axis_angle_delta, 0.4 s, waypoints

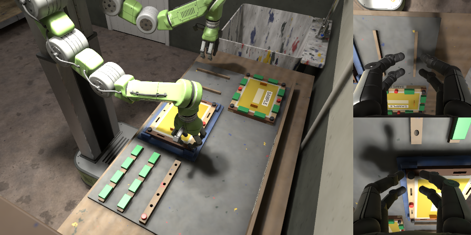R 582 -179 86, 0 14 -99, -100 0 0, 28, tips 18 -22 146, 18 22 146, -18 22 146, -18 -21 146. L 460 314 130, 0 0 -100, 0 100 0, 30, tips 18 23 146, 18 -23 146, -18 -23 147, -18 23 147. Base. Camera 800 -720 813, -31 62 -72, 89 45 0

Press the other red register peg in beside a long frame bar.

right position: -0.5 -14.9 0.0; rotation: -0.97 0.25 0.04 0.4; gripper: 2.8; thumb: 0.1 0.0 0.0; index: 0.0 0.0 0.0; middle: 0.0 0.0 0.0; ring: 0.0 0.0 0.0
left position: 0.0 0.0 0.0; gripper: 3.0; thumb: 0.0 0.1 0.0; index: 0.0 -0.1 0.0; middle: 0.0 0.0 0.0; ring: 0.0 0.0 0.0
base: 0.0 0.0 0.0
